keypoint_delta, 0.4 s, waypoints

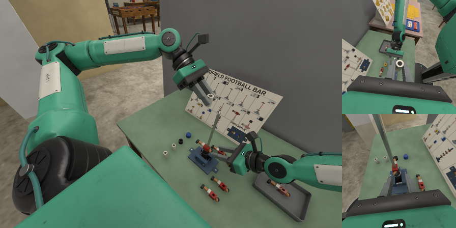R 196 486 283, -55 59 59, 72 -1 69, 36. L 119 250 327, 58 59 -56, -69 0 -72, 19. Base. Camera 608, 0 69 72, 100 0 0

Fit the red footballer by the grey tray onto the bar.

R569561548501498501501498502 L500500501503501503497501496 B500500500
